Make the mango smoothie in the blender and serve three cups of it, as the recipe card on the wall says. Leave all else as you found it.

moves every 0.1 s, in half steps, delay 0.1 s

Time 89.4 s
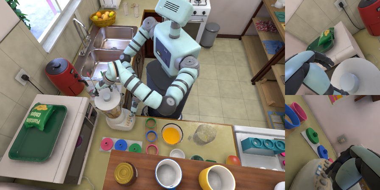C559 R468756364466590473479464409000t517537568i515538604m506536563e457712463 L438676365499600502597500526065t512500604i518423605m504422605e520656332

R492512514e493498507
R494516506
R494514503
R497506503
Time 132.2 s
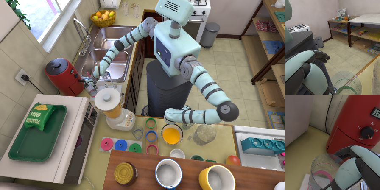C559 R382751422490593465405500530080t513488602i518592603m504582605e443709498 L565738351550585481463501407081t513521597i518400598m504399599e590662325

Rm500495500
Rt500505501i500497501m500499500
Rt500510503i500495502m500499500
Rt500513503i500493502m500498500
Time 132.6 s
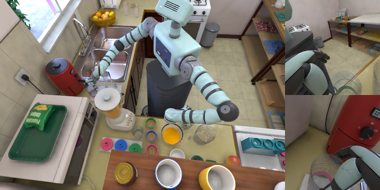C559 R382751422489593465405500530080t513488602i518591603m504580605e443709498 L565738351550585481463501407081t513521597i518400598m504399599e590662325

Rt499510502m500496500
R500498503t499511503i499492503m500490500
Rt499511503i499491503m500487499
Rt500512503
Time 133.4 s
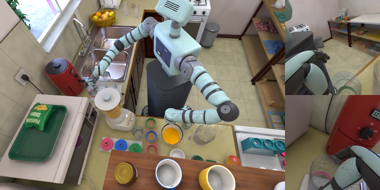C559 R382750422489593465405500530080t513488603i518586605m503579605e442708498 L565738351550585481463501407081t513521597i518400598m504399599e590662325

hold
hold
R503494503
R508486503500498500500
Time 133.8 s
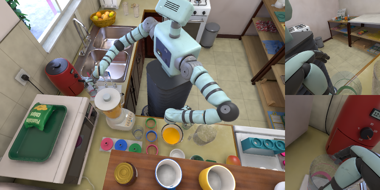C559 R382750422489593465405500530080t513488603i518586605m503579606e442708498 L565738351550585481463501407081t513521597i518400598m504399599e590662325

R521474507500494500500e494492520
R537466511500488500500i499494501m501493499
R559464514500480500500
R579466511500474500500
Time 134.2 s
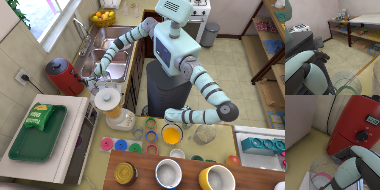C559 R388745423492593465403500523080t512488603i518586605m503578606e442707502 L564738351550585481463501407081t513521597i518400598m504399599e590662325

R596470502500470500500
R607474491500466500500e506502534
R613478483501462499500
R617482475501462499500
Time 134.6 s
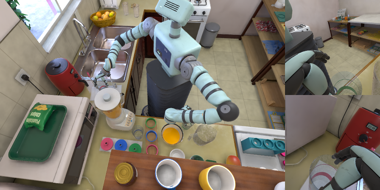C559 R410739422499593464400499500080t512488603i518586605m503578606e443709511 L565738351550585481463501407081t513521597i518400598m504399599e590662325

R616482468499462499500
R617484464500462497500
R617486461500462497500
R617488458499460499500
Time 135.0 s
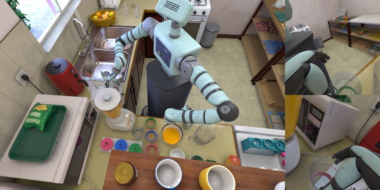C559 R436736414510593465404500472080t512488603i518586605m503578606e445711510 L565738351550585481463501407081t513521597i518400598m504399599e590662325

R617490456500460500500e503508452
R614490453500462500500e503506441
R614492450500462497500e507508434
R613492449500462497500
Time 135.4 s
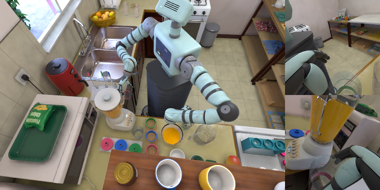C559 R461735404519593470416500445080t512488603i518586605m503578606e446713499 L565738351550585481463501407081t513521597i518400598m504399599e590662325

R610492446500462500500
R609492444499460499500
R607492440499460499500
R607494437499462499500
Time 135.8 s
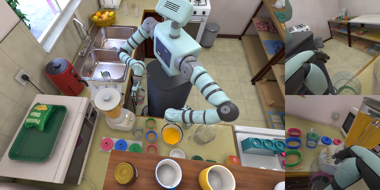C559 R486734391528593477436500423080t512488603i518586605m503578606e449715482 L565738351550585481463501407081t513521597i518400598m504399599e590662325

R604496434499462499500
R600496430499462499500
R592494425499464499500t501517504i499495501
R583496425499466499500e531444415
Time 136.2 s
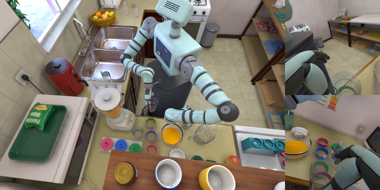C559 R509734376533593486461501408080t512488603i518586605m503578606e457713463 L565738351550585481463501407081t513521597i518400598m504399599e590662325

R566496430499470499500e518422422
R546496436497474500500e521428433
R529496453497482500500e521450453
R517494472499490499500e517470472
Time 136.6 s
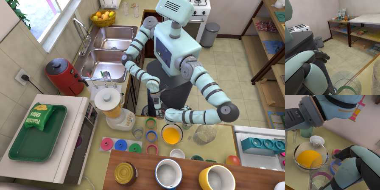C559 R522734361535593494482501402080t513488603i518586605m503578606e463699446 L565738351550585481463501407081t513521597i518400598m504399599e589662325

R507494487499496499500e510486487
Re504496496
hold
hold
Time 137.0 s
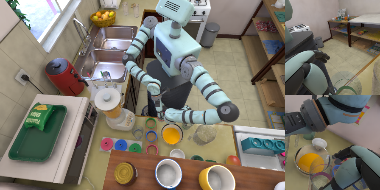C559 R523733358536593495485500401080t513488603i518586605m503578605e465695443 L565738351550585481463501407081t513521597i518400598m504399599e589662325

hold
hold
hold
hold
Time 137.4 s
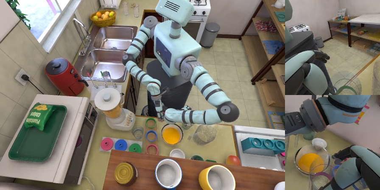C559 R523733358536593495485500401080t513488603i518586605m503578605e465695443 L565738351550585481463501407081t513521597i518400598m504399599e590662325

hold
hold
hold
hold
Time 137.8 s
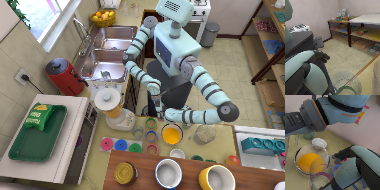C559 R523733358536593495485500401080t513488603i518586605m503578605e465695443 L565738351550585481463501407081t513521597i518400598m504399599e590662325

hold
hold
hold
hold
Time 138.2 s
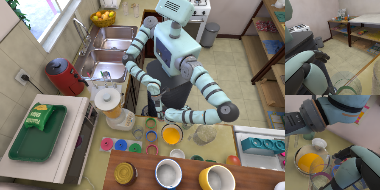C559 R523733358536593495485500401080t513488603i518586605m503578605e465695443 L565738351550585481463501407081t513521597i518400598m504399599e589662325

hold
hold
hold
R500498503
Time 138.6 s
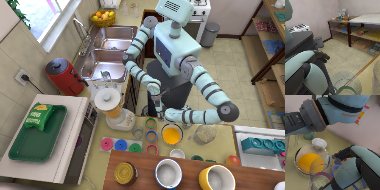C559 R523733358536593495485500401080t513488603i518586605m503579605e465695443 L565738351550585481463501407081t513521597i518400598m504399599e589662325

R500508503500500497500e501500499
R500522500e501500499
R499534499500500494500e501498499
R497540500500500492500e501498499
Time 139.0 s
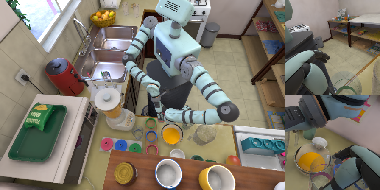C559 R523737357538592495485501401080t513489603i518586605m503579605e465695443 L565738351550585481463501407081t513521597i518400598m504399599e590662325

R499538501e501494496
R500536503501500499500e506490491
R500532503e507492490
R500528503e508500494
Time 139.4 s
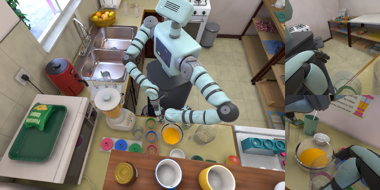C559 R523747357541591495485502401080t513489603i518586605m503579605e465694442 L565738351550585481463501407081t513521597i518400598m504399599e589662325

R501524504e508512500
R501516504e508510500
hold
R500500503
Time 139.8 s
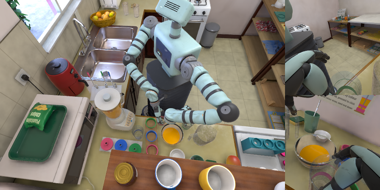C559 R523752357541591495485502401080t513489603i518586605m503579605e467695442 L565738351550585481463501407081t513521597i518400598m504399599e589662325

hold
Rt498517504i499495501m501492500
hold
hold
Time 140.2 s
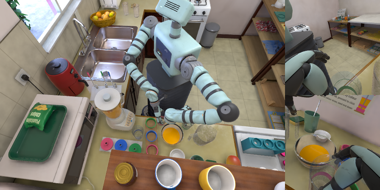C559 R523752357541591495485502401080t513488603i518586605m503579606e467695442 L565738351550585481463501407081t513521597i518400598m504399599e589662325

hold
hold
hold
hold
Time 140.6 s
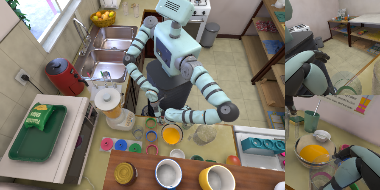C559 R523752357541591496485502401080t513488603i518587605m504579606e467695442 L565738351550585481463501407081t513521597i518400598m504399599e589662325

hold
hold
hold
hold
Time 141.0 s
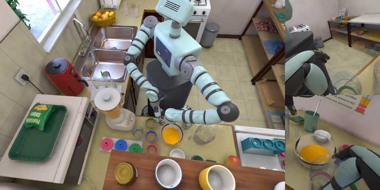C559 R523752357541591496485502401080t513488603i518587605m504579606e467695442 L565738351550585481463501407081t513521597i518400598m504399599e589662325

hold
hold
hold
hold
